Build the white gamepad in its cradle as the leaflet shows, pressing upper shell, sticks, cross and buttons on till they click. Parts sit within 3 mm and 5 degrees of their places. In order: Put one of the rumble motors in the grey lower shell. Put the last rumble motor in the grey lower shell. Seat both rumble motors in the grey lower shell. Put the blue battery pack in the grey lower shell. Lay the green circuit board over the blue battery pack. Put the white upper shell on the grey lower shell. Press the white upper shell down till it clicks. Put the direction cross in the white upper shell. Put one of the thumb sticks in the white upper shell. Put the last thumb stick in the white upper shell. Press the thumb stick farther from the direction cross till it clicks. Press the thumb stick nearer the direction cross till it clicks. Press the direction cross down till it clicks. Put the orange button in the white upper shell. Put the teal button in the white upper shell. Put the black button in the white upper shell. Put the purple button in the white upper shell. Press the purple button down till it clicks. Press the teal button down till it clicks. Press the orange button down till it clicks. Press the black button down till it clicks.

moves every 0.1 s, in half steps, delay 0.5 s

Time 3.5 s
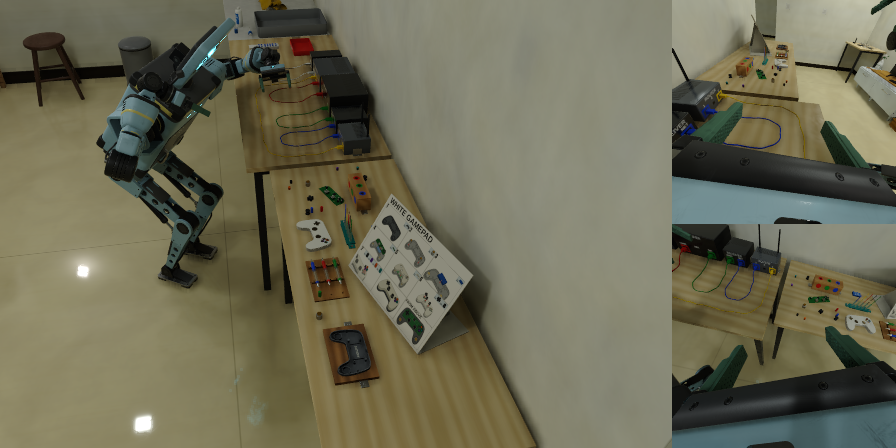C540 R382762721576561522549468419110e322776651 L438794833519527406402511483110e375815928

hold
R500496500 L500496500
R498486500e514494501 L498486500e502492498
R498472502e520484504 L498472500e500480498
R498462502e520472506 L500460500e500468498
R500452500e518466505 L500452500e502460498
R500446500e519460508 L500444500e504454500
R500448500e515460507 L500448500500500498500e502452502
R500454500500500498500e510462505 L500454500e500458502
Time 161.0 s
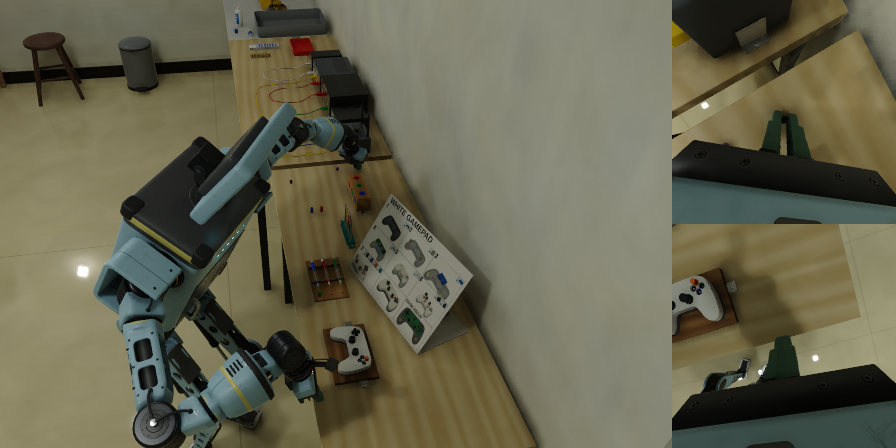C540 R496814452536593505513500401000e412779410 L528841749523591536584500446009e466759679

L501450442500506500500
L500444424500508500500
L501440414500508498500
L501440410500508498500e447490506
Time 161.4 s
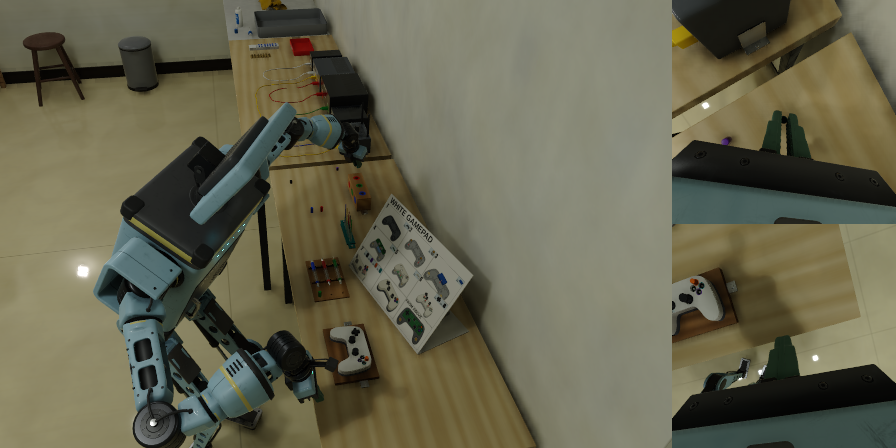C540 R496814452535593505513500401000e412779410 L528835745523591536584500446009e458758682

L499440408498510500500e456492503
L499442408498510502500e468492501
L499444408498508502500e480492500
L501444408498508500500e486494501
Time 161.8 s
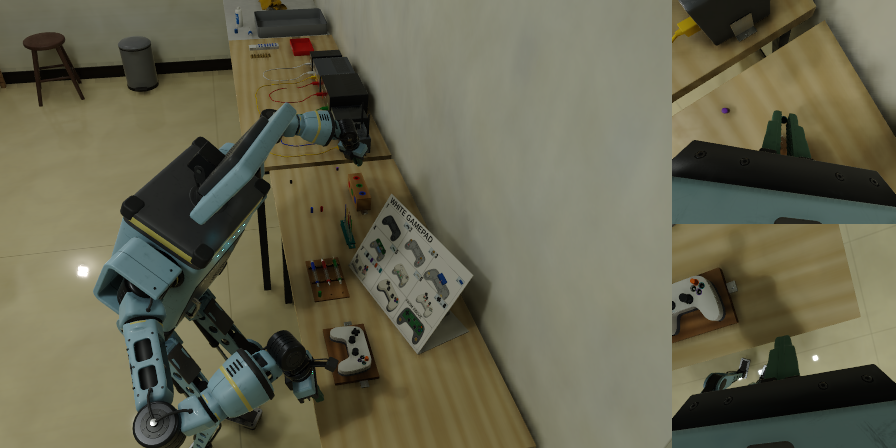C540 R496814452536593505513500401000e412779410 L528823730525590535581500442009e444754685

L500450404498510502500e490498501
L502454400498510500500e500496500
L500468396498510502500e512498499
L500476394498510502500e518504499
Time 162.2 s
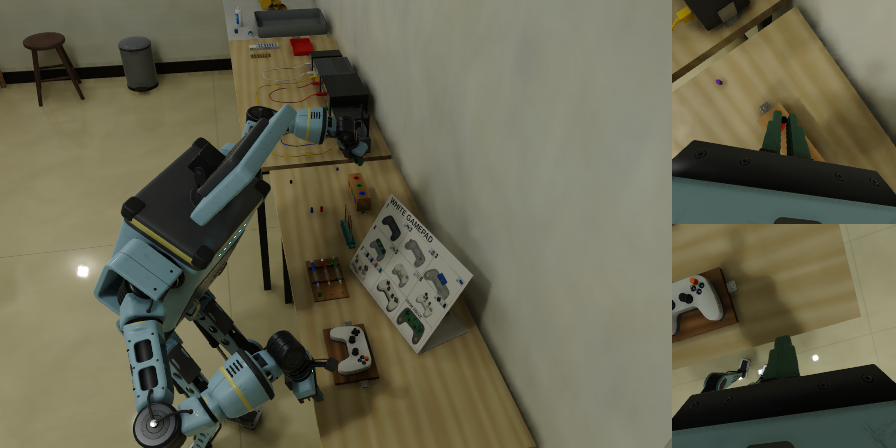C540 R496814452536593505513500401000e412779410 L528809710528590534577500436009e436752685

L501484392498510500500
L501494390500510500500
L501500390500510502500
L501502390498510502500
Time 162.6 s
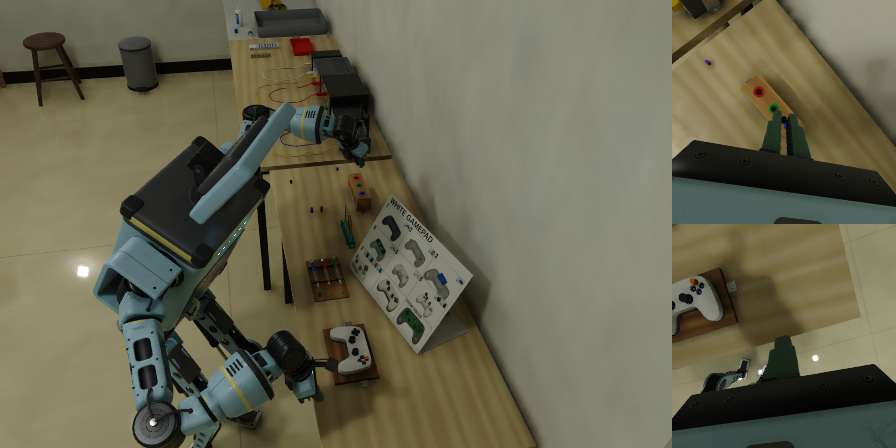C540 R496814453535593505513500401000e412779410 L528799689530590532573500431009e436751685

L499502392498510502500e557506492
L499500392498510500500e565508487
L501500392500510500500e574504484
L501502390500510500500
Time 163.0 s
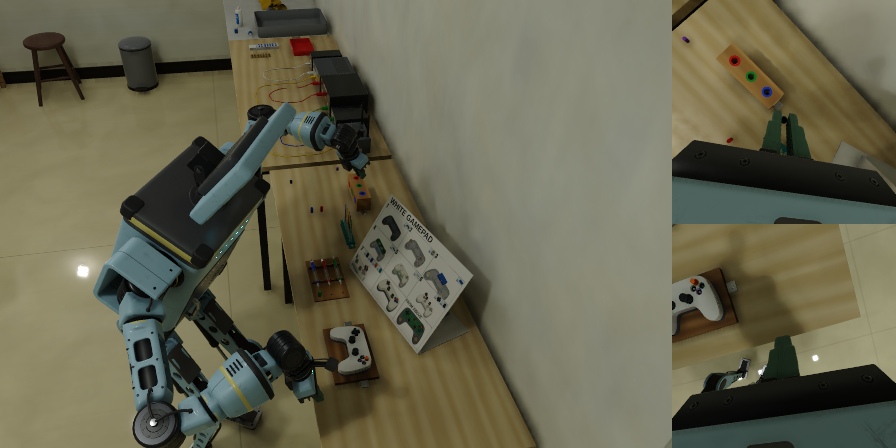C540 R496814452536593505513500401000e412778410 L528797664532590529567500426009e443750685

L501502390498510502500
L499500392498510502500
L499500392500510500500
L499500390500510500500e599498442
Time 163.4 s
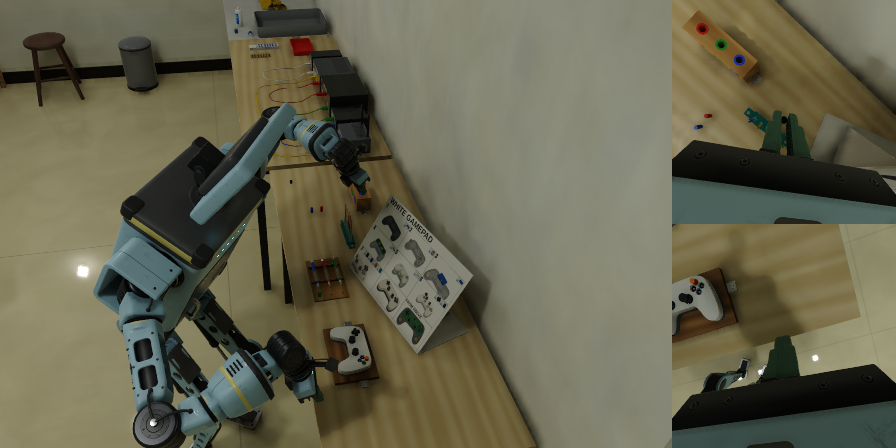C540 R496814453535593505513500401000e412779410 L527797641534590527561500421009e457751683

L499500390500510500500
L499498392500510500500
L499502390498510502500
L499502390498510502500
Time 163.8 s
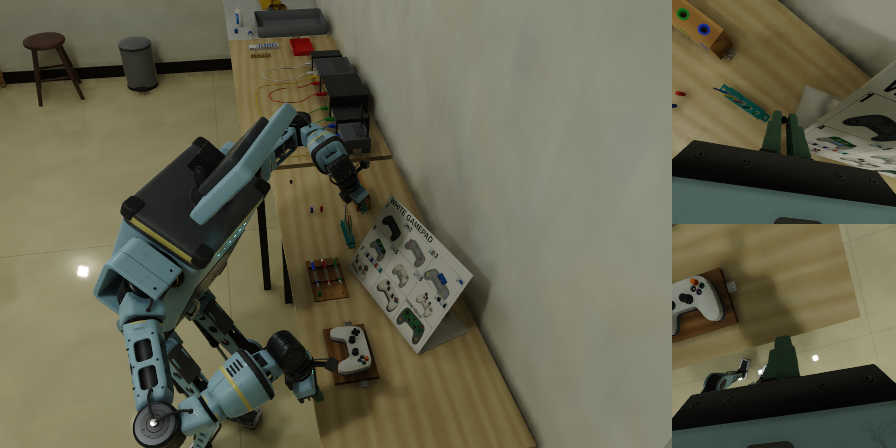C540 R496814453536593505513500401000e412779410 L527797617536590524555500417009e477752674

L499500392500510500500
L499500392500510500500e560480400
L499500390500510500500e550460398
L499498392500510500500e542466401
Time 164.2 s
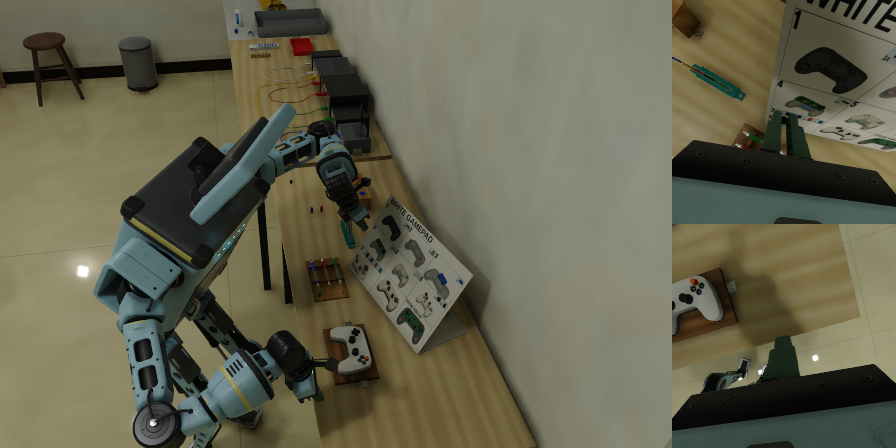C540 R496814452535593505513500401000e412779410 L527797592537590521549500413009e498752657

L497504391498512500500e532472400
L498510394498512500500e524482402
L500516394498510500500e518496401
L498532398500510500500e512512399
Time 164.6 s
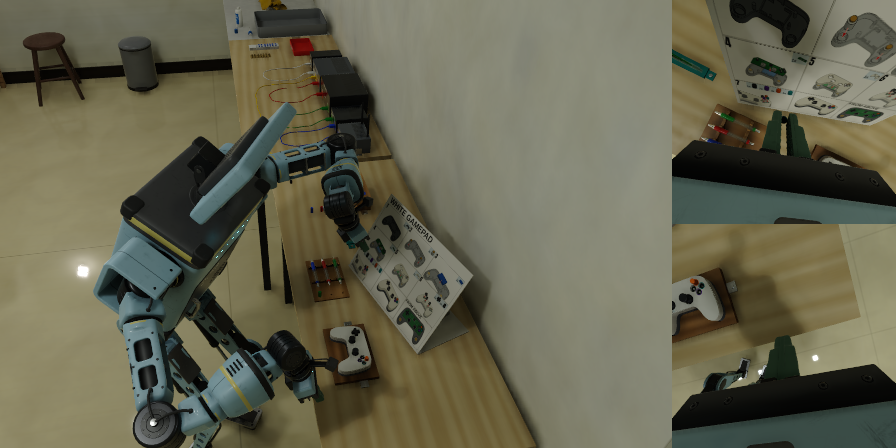C540 R496814452536593505513500401000e412778410 L527797568539590518542500409009e511748635

L498538400500510500500e506518402
L498548404498508500500
L499556408498508500500
L499560410500510500500
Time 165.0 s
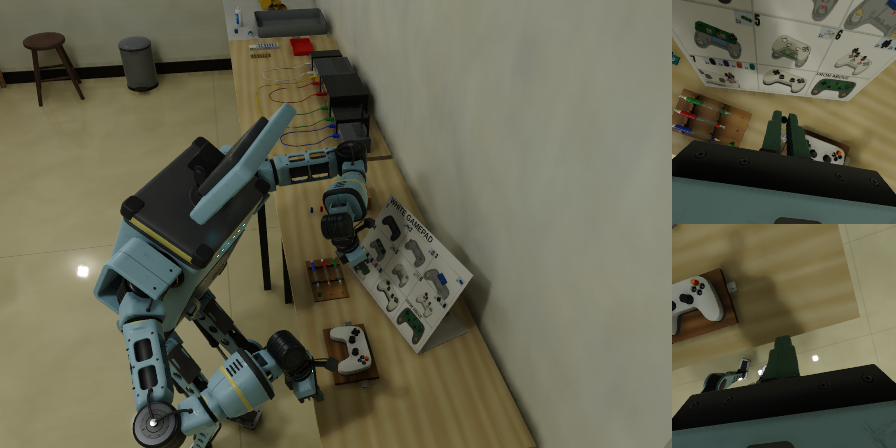C540 R496814452536593505513500401000e412779410 L527799544540590515535500406009e517745612

L501560410500510500500
L501560410498510500500
L499558416498508500500
L500556422498508500500
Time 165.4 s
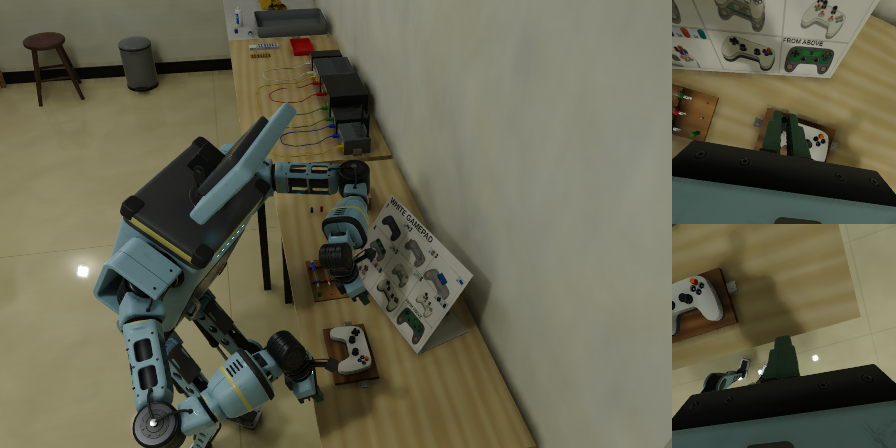C540 R496814452535593505513500401000e412779410 L527808525541590513530500404009e518748596

L500550446500506500500
L502540476
L502524494
L502510500
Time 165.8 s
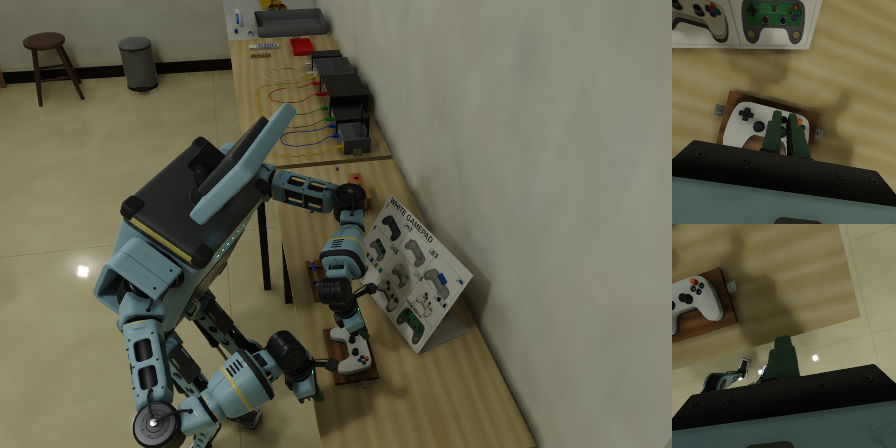C540 R496814452535593505513500401000e412779410 L527823503541590510522500403009e513758573

hold
hold
hold
hold
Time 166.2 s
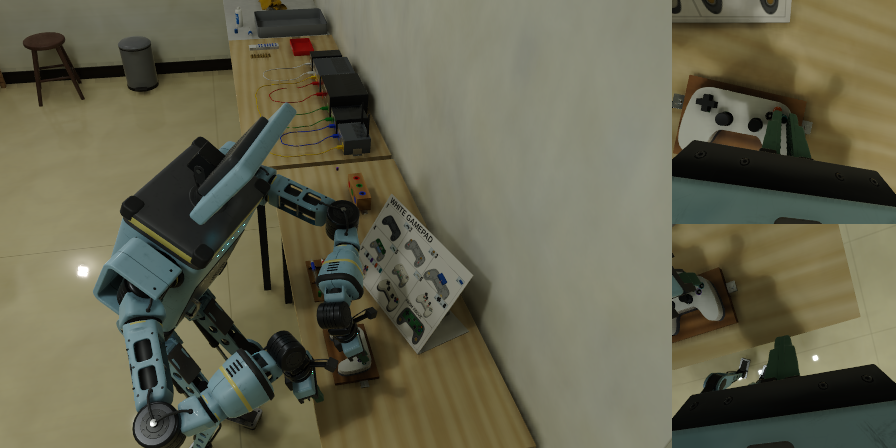C540 R496814452536593505513500401000e412779410 L527831496542590509520501402009e509764565

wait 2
L498502500
hold
L500504500
hold
L500504500
L500504500
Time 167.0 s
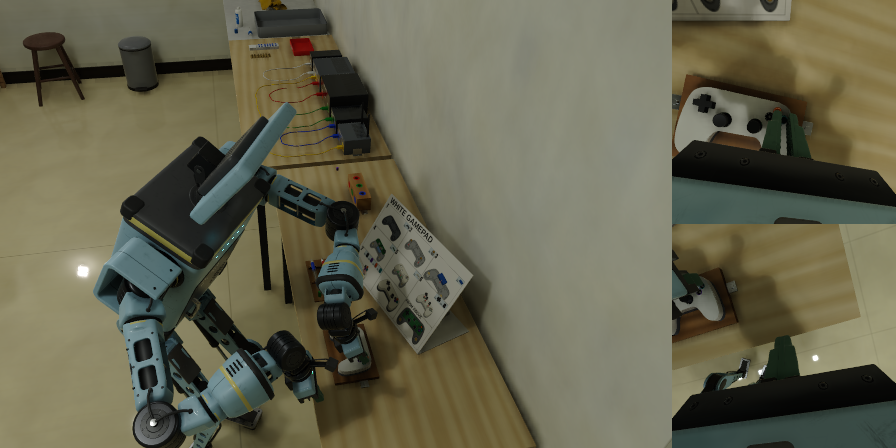C540 R496814452536593505513500401000e412779410 L527831496542590509520500402009e509764566

L500506500
L500504500
hold
hold
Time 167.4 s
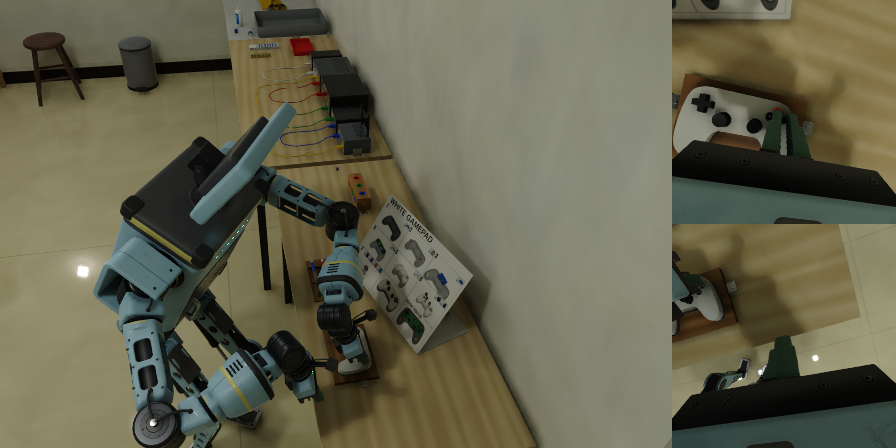C540 R496814452536593505513500401000e412779410 L527832496542590509520500402009e509764565

L500498500
L500496500
hold
hold
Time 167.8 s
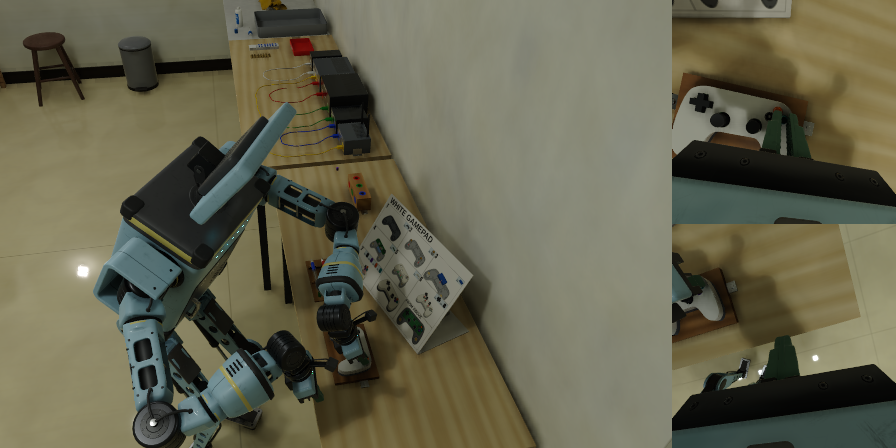C540 R496814452536593505513500401000e412779410 L527833496542590509520500402009e509765565

L500502500
hold
L500506500
L500508500
hold
L500502500
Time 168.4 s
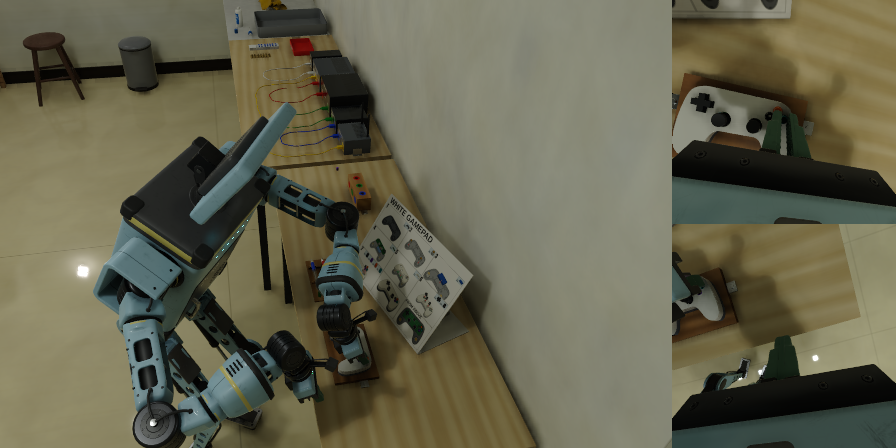C540 R496814452536593505513500401000e412779410 L527832496542590509520500402009e509764565

hold
hold
L500494500
L500488500
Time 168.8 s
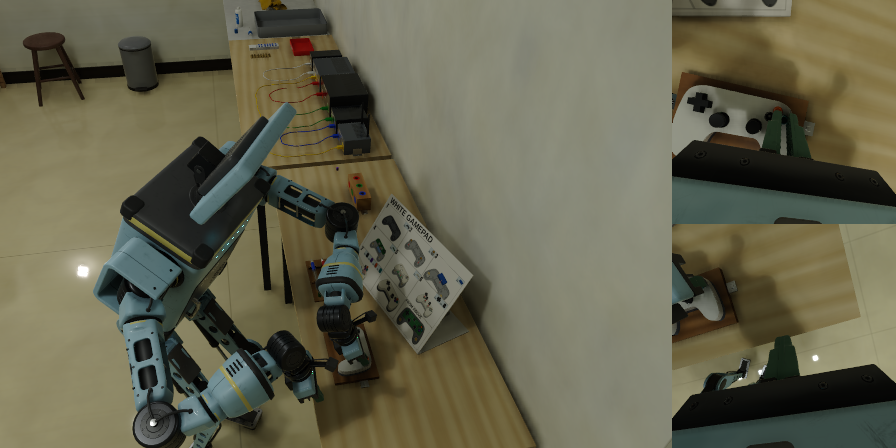C540 R496814452536593505513500401000e412779410 L526833496542590509520500402009e509765565

hold
L500498500
L500502500
L500504500
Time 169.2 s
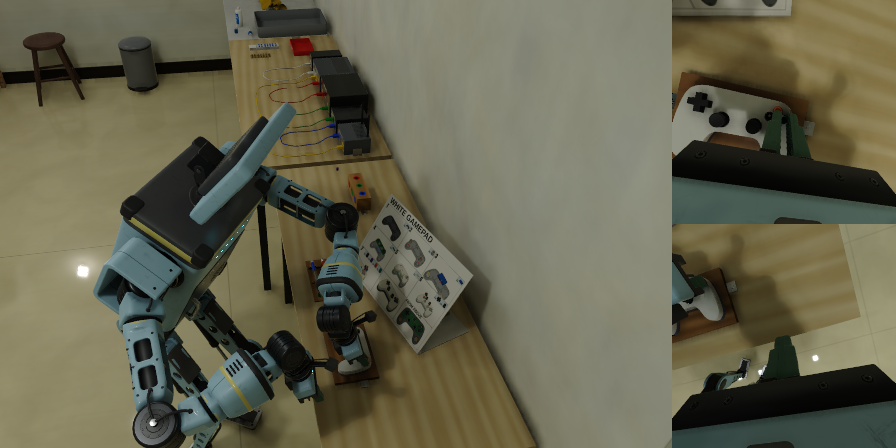C540 R496814452536593505513500401000e412779410 L526833496542590509520500402009e509765565

L500506500
L500508500
L500506500
hold
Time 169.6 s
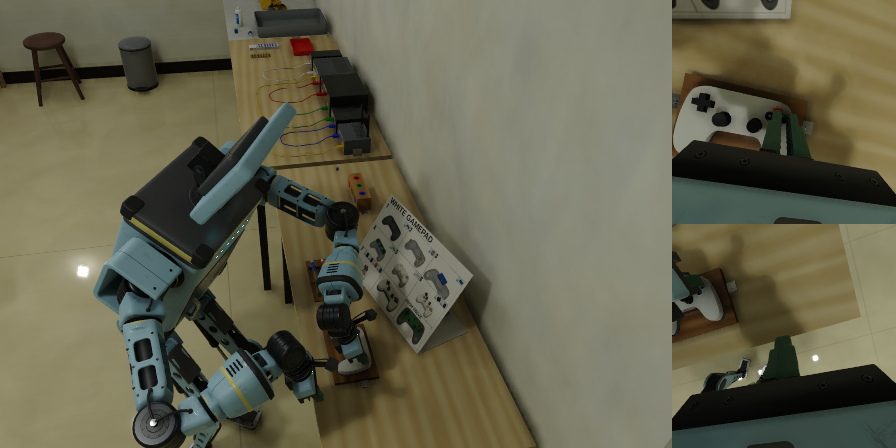C540 R496814452536593505513500401000e412779410 L526832496542590509520500402009e509764565

hold
L500502500500500500514
L500500500
hold
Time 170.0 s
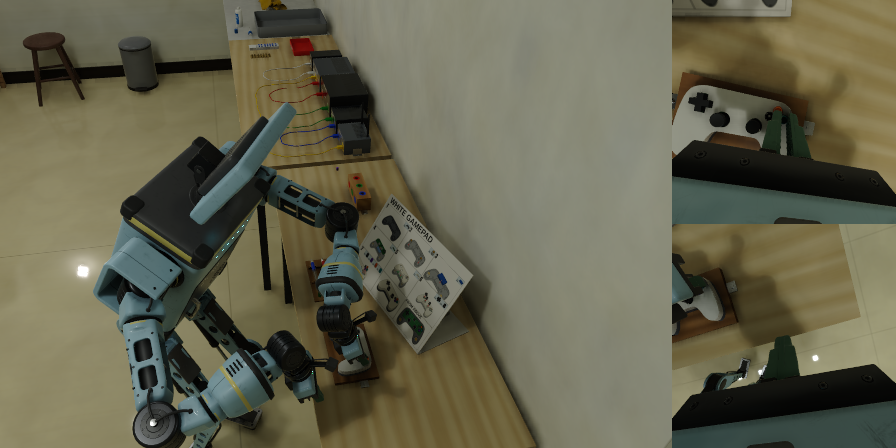C540 R496814452536593505513500401000e412779410 L526833496542590509520500402009e509765565

hold
hold
hold
L500496500
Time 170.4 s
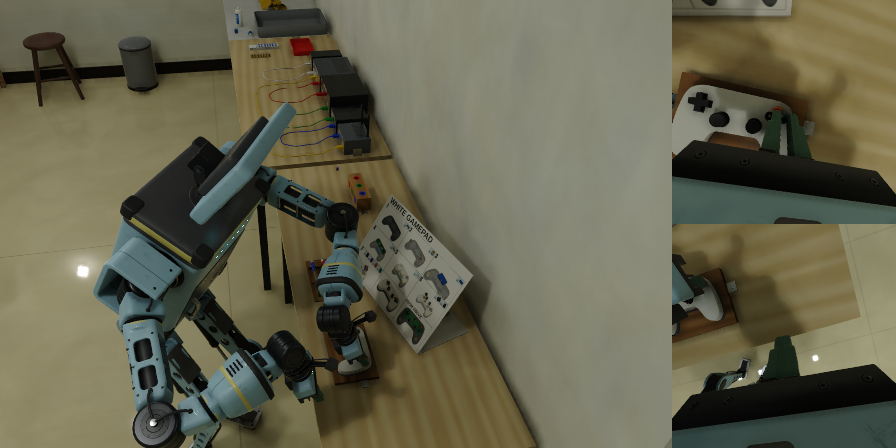C540 R496814452536593505513500401000e412779410 L526833495542590509520500402023e509765565

L500484500e504484504
L497470508e507476509
L492454527500496500500e516470527
L486442549500492500500
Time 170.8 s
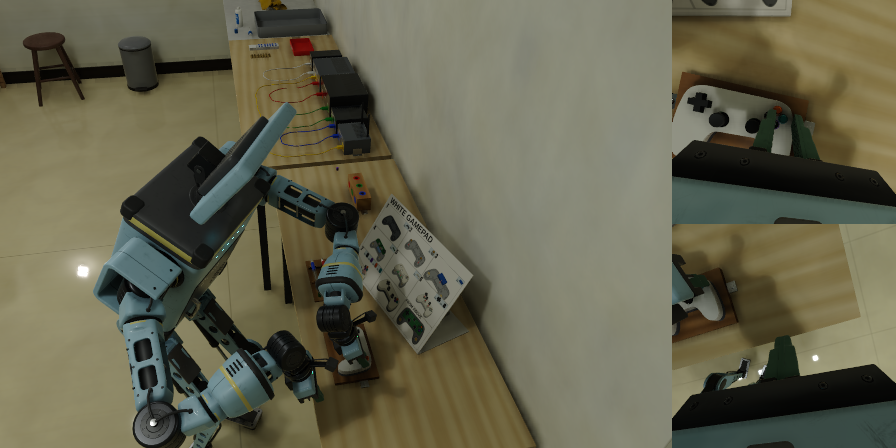C540 R496814452536593505513500401000e412779410 L526833496542590509520500402023e509765565

L481442569500490500500
L475444582500488500500
L473452590500486502500
L473458594500484502500
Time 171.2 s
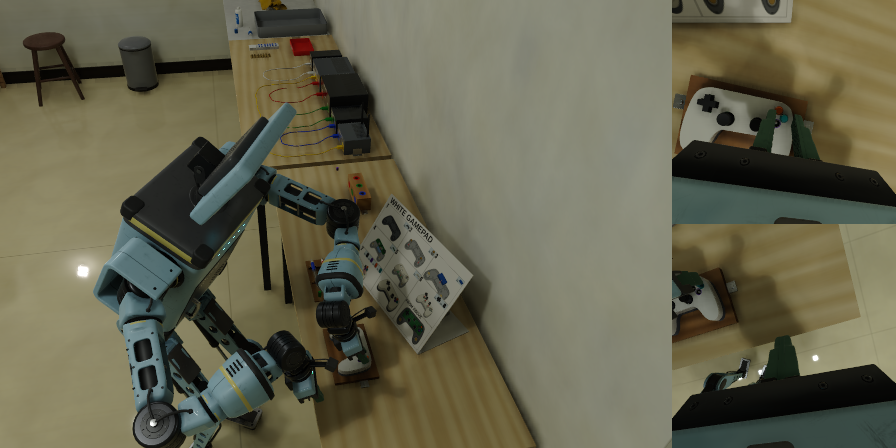C540 R496814452536593505513500401000e412779410 L526827498542590509521500402023e511760568

L472470598502484500500
L470480600502484500500e508464573
L470490600500484502500e504460577
L470496604500484502500e500478580
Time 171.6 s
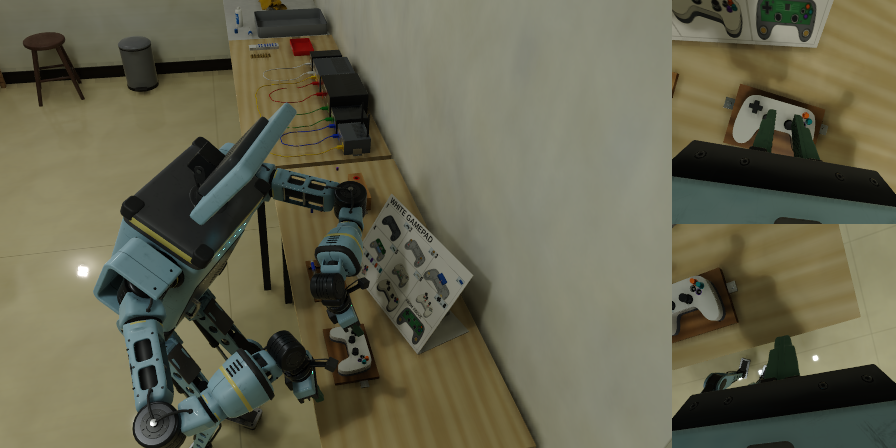C540 R496814452536593505513500401000e412779410 L520815515541591512529499404023e516754583

L470502604502484502500
L472502602502484502500
L478502603500482502500
L492502602500480500500
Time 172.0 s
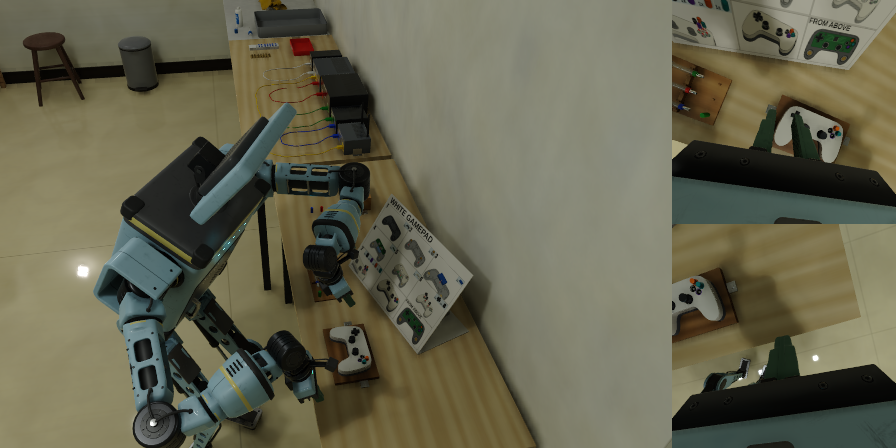C540 R496814452536593505513500401000e412778410 L514809537539591516540499408023e518747600

L520502598502480500500e472498602
L543500594502480502500e462496601
L547498596500480500500e452502605
L542500598500482500500e444508604
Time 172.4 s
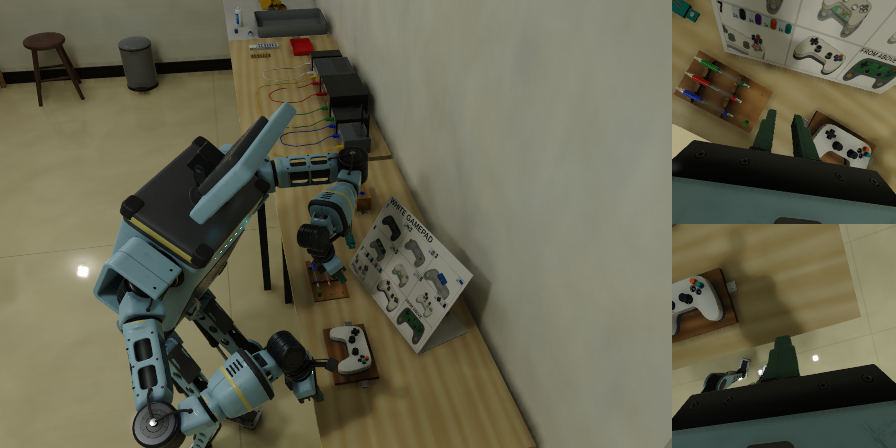C540 R496814452536593505513500401000e412778410 L508809559536591521551499414023e516748619

L534500601500486500500e436504595
L530500603500488500500
L522500602500488500500
L516498604500490498500
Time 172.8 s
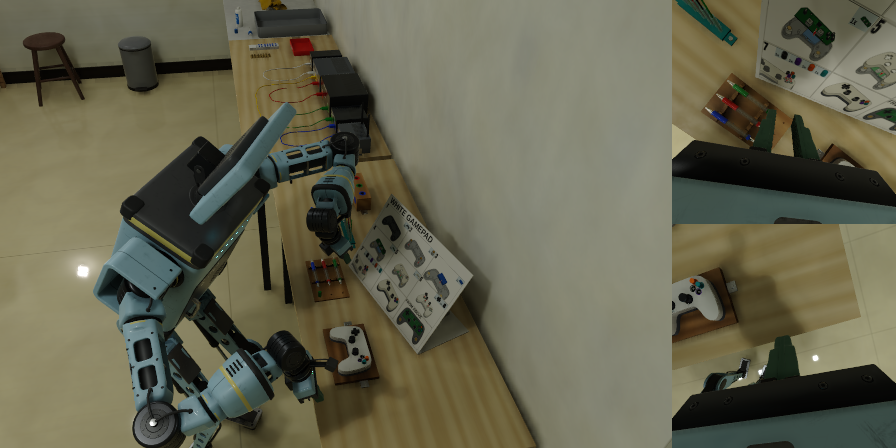C540 R496814452536593505513500401000e412778410 L515810581532591526564499423023e508748642

L506500605502490500500
L500500606502490500500
L492500606500492500500
L486500605500492498500
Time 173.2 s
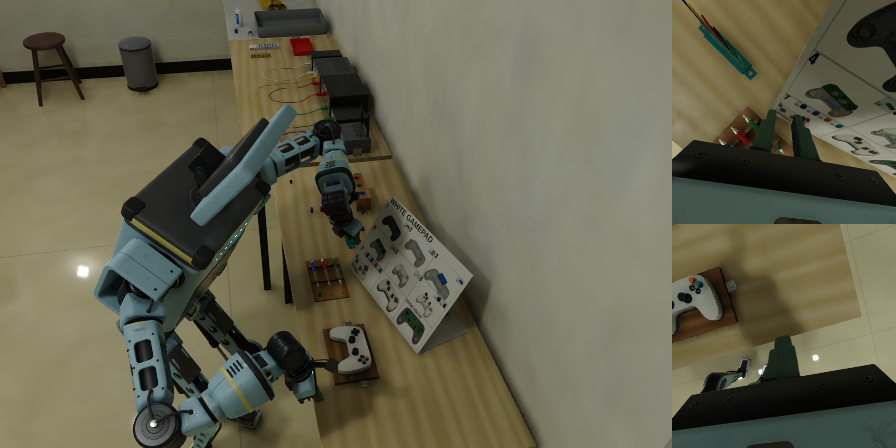C540 R496814452536593505513500401000e412779410 L521810603529591528571499430023e492750663

L476500602502492498500
L470500600502492500500
L462500597500490500500
L454500597500490500500
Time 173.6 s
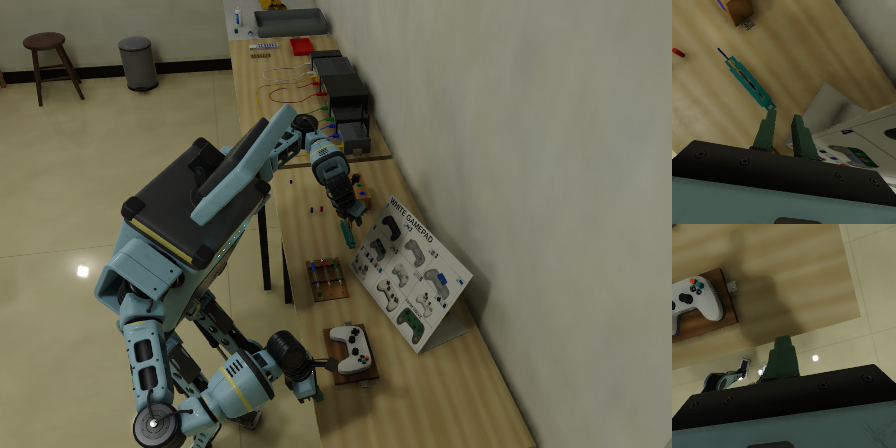C540 R496814452536593505513500401000e412779410 L521810626526592530576500435023e470754677

L447498592502492500500e387512505
L441500588502490500500e388512497
L435502583500490500500e391508487
L430502577500490500500e393502480
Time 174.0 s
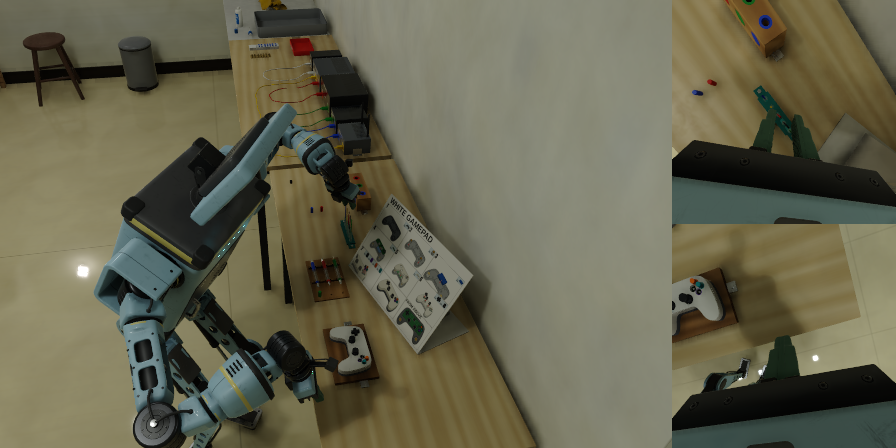C540 R496814452536593505513500401000e412779410 L515810648525591532580499440023e446757685

L422500572500488500500e394502472
L427500562500488500500e408502469
L453500536500492500500e446500478
L477500516
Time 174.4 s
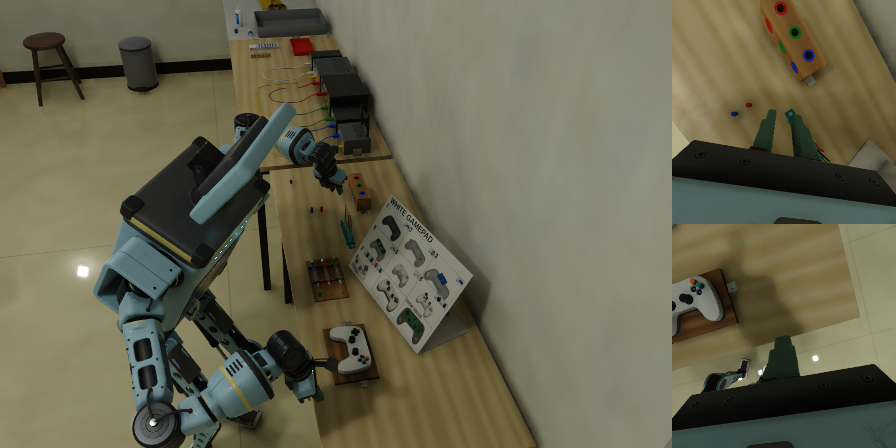C540 R496814452535593505513500401000e412778410 L502810668522591534584500446023e421759684

L487500509502498500500
L487500509500496500500
L485502507
L485500509500498500500
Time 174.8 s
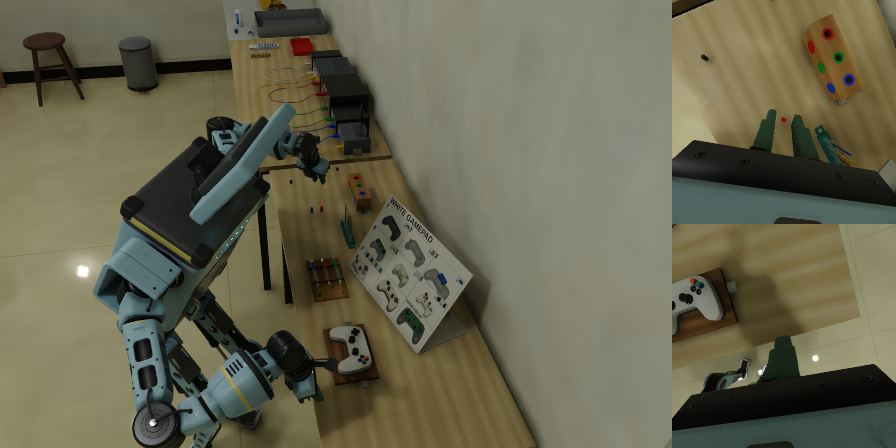C540 R496814452536593505513500401000e412779410 L488810680520592535588499452023e404759679

L485500509
L485502509500498502500
L485502509500496502500
L485500511502496500500e486454497
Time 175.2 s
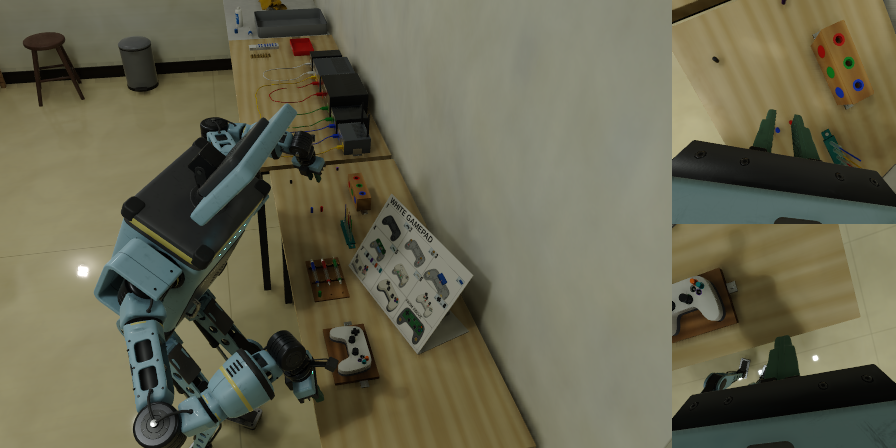C540 R496814452536593505513500401000e412779410 L484810682519592535589499454023e398759677

L487500509e496392498
L488502505500498500500e513356493
L489502507e531350484
L491500509500498498500e548356478
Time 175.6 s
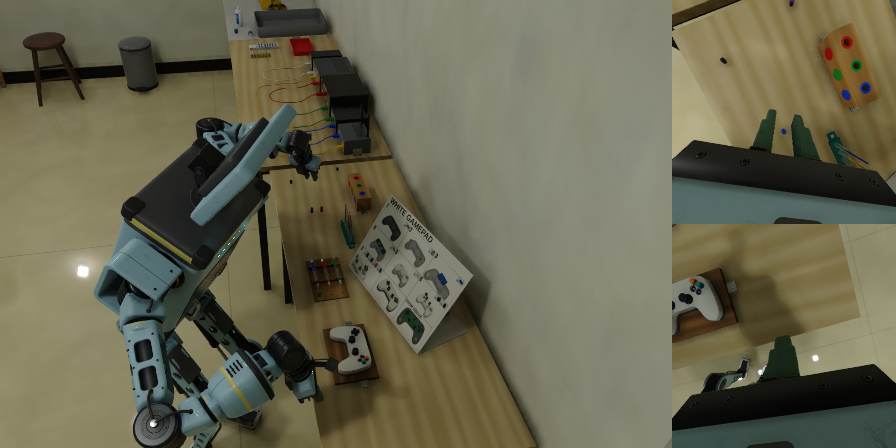C540 R496814452536593505513500401000e412779410 L481810684518592536590500456023e395758675

L489504507e566364471
L488508501498498500500e583376466
L488506499498498502500e585400467
L490504503500498500500e575428470
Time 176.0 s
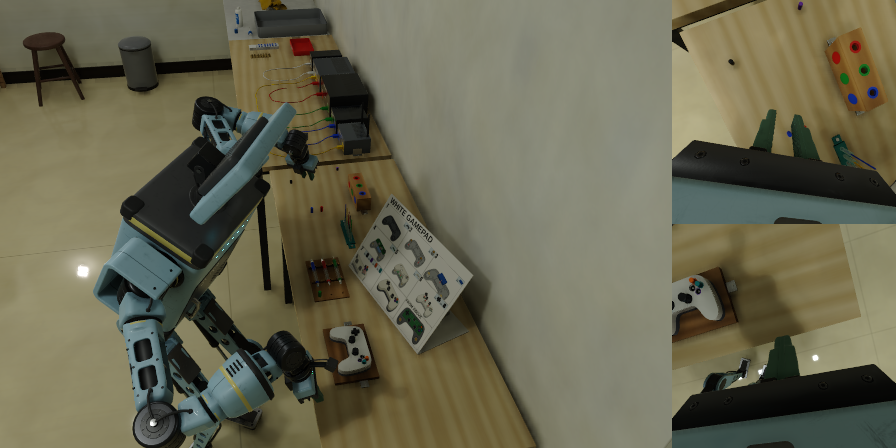C540 R496814452535593505513500401000e412779410 L478810686517591537591500458023e398731673

L490506505500498500500e568446471
L488508503e566456473
L486506501498498502500e552468478
L486506501e527484488
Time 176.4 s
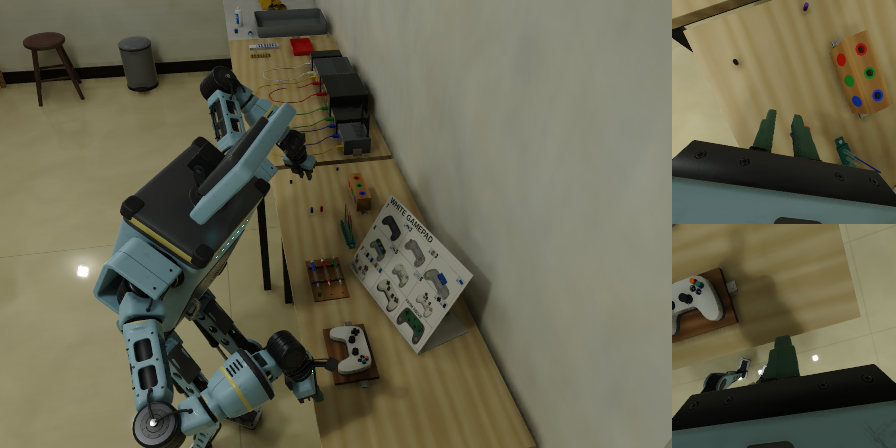C540 R496814452536593505513500401000e412778410 L475811687517591537591500460023e414704667

L488504505500496500500e510494497
L488504505e504498498
L488504505500498500500e502498498
L488504505500498500500
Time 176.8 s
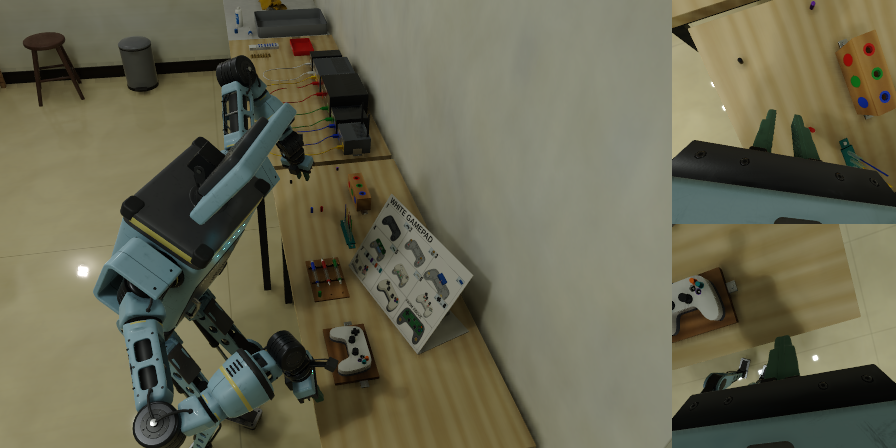C540 R496814452536593505513500401000e412779410 L473812688516591537592500461023e425696662

L488504505500498500500
L488504505500496500500
L484516527500494500500e503512512
L477536560500490500500
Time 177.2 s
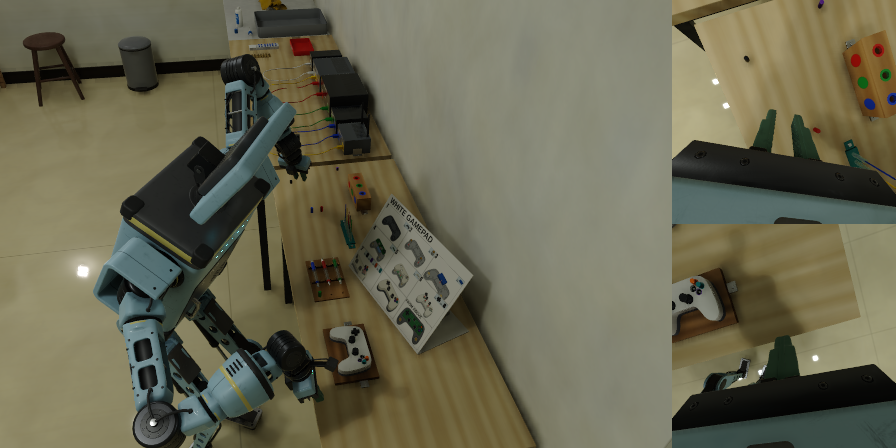C540 R496814453536593505513500401000e412779410 L470813689515592537593500463023e429693660

L474552580500486500500
L473558584500486500500
L474556580500488500500
L476550574500488500500
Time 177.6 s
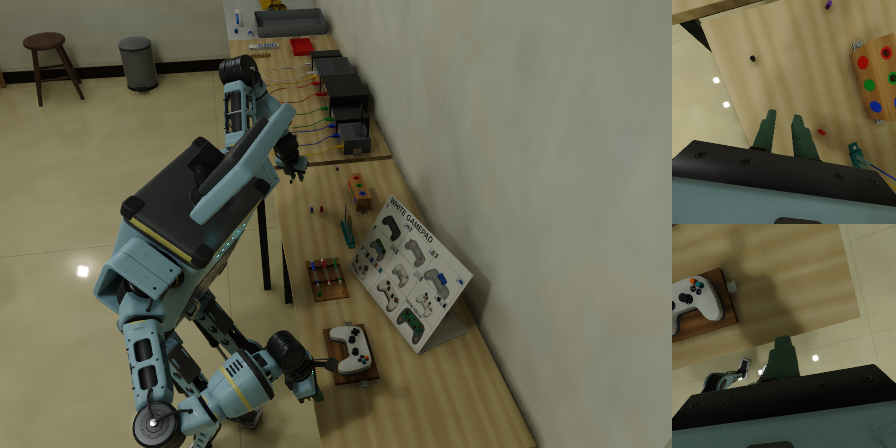C540 R496814452536593505513500401000e412778410 L467815692514592538594500466023e428695662

L483538559500490502500
L489526537500494502500
L494514520
hold
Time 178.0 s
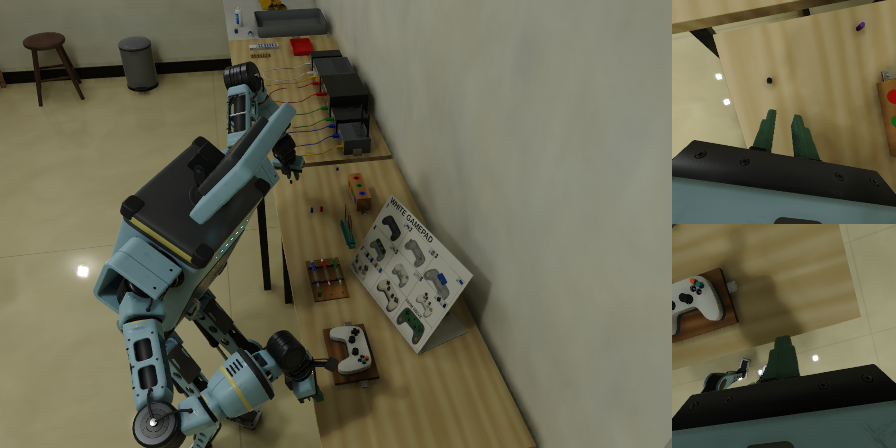C540 R496814453536593505513500401000e412779410 L461827710510592538597499475023e429706671

hold
hold
hold
hold
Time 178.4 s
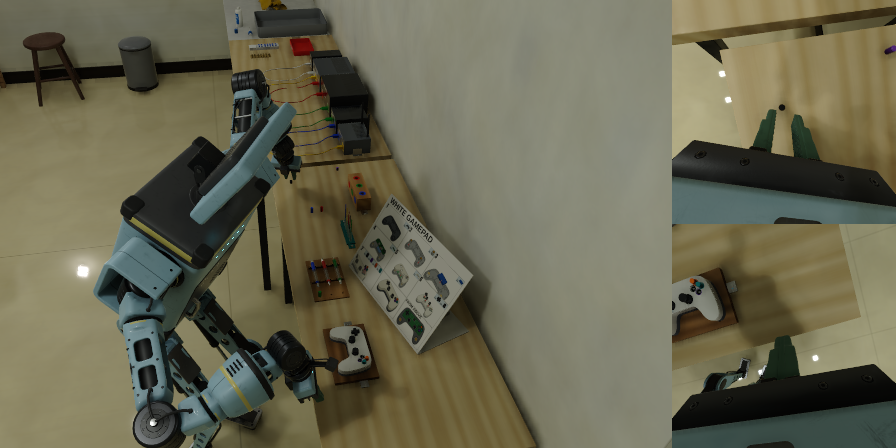C540 R496814452536593505513500401000e412778410 L458833719508592539598500480023e433712675

hold
L500506502
L502516506
L501526512
L501532514
L501528510
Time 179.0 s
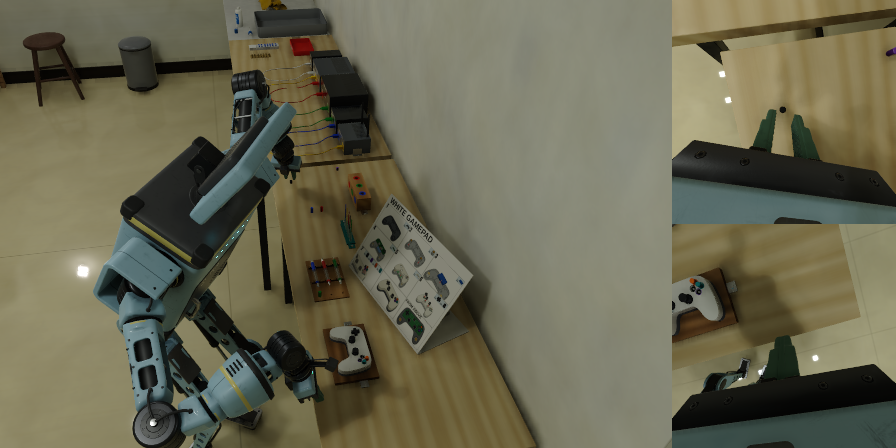C540 R496814452536593505513500401000e412778410 L458833719508592539598500480023e433712675

L501518508
L502508504
hold
hold
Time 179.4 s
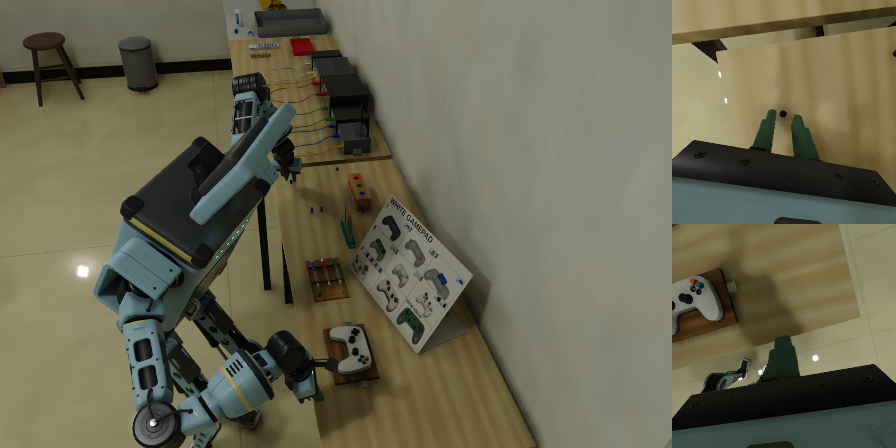C540 R496814452536593505513500401000e412778410 L458837721508592539598500480023e433715677

hold
hold
hold
hold
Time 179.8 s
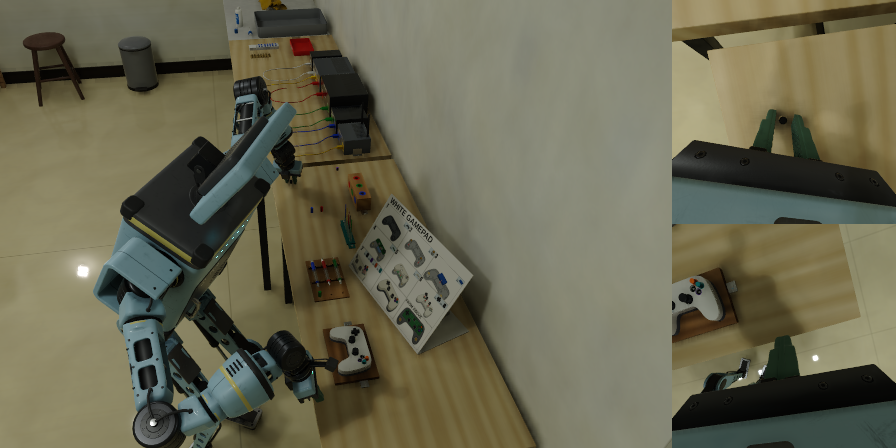C540 R496814452536593505513500401000e412778410 L459841722508592539598500480023e433720679

L500500500500500500484
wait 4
L500500500500500500497
L500494500
L500482500
L503472482
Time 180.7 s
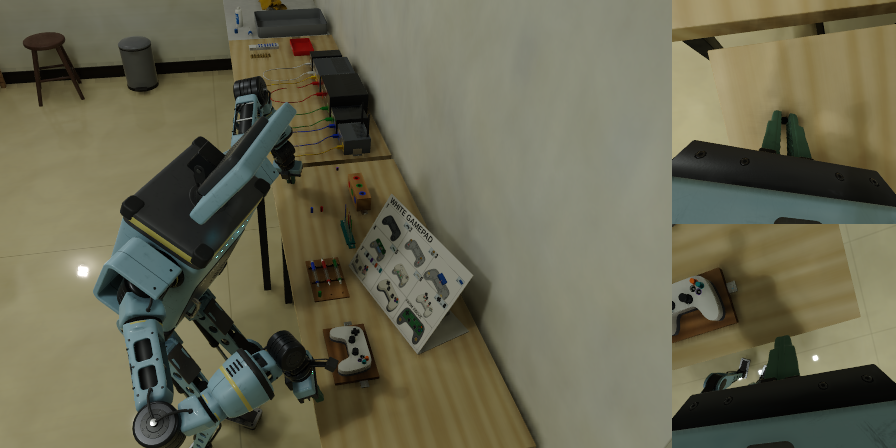C540 R496814452536593505513500401000e412778410 L459841722508592539598500480009e433720679

L512466453e483468483
L518468425e473470484
L521474409502500498500e471478486
L526478404e475486490
L528480402
L532482404498500502500
